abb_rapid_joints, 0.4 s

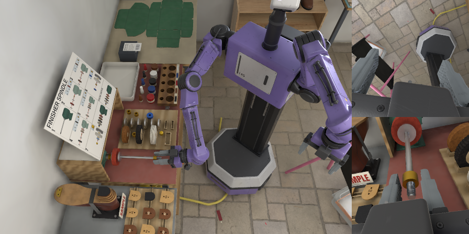R joints 84 -6 46 56 4 116 -87, 649 -141 97, 62 -75 -23, -77 -64 1, 33. L joints 162 -16 -48 88 60 -112 -8, 423 413 492, 0 0 -100, 0 -100 0, 94. Torso joints 794. Camera 1018 396 1347, -40 -42 -82, -69 73 -4
T_ROB_R: MoveAbsJ [83.5,-5.9,46.0,56.4,4.3,116.1,-87.0], vmax, fine, tool0;
T_ROB_R: g_MoveTo 32.7;
T_ROB_L: MoveAbsJ [161.9,-16.2,-48.1,87.7,60.5,-111.5,-8.4], vmax, fine, tool0;
T_ROB_L: g_MoveTo 94.0;
Set_torso [793.9];

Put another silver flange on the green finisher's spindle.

T_ROB_R: MoveAbsJ [86.4,-6.5,48.4,64.8,5.5,121.9,-87.1], vmax, fine, tool0;
T_ROB_L: MoveAbsJ [161.9,-16.3,-48.1,87.8,60.5,-111.5,-8.5], vmax, fine, tool0;
